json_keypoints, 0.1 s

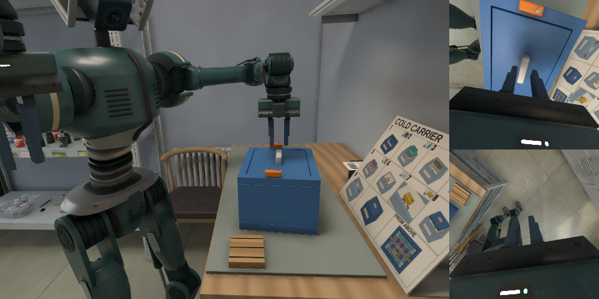R 298 -356 347, 0 0 -100, -18 -98 0, 19. L 432 219 222, 1 0 -100, 95 30 1, 28. Base. Camera 676 -506 445, -48 82 -31, 87 49 -5
{"right": {"points": [298.9, -355.6, 466.9, 301.8, -336.4, 346.8, 294.8, -375.0, 346.9]}, "left": {"points": [430.7, 219.2, 341.7, 455.3, 226.2, 222.0, 409.3, 211.5, 221.4]}, "base": [0.0, 0.0, 0.000]}

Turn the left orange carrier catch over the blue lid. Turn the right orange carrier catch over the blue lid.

{"right": {"points": [298.9, -354.7, 466.9, 300.3, -344.8, 346.9, 296.7, -364.7, 346.9]}, "left": {"points": [430.8, 219.3, 341.5, 455.5, 226.4, 221.8, 409.4, 211.6, 221.3]}, "base": [-0.2, 0.1, 0.000]}
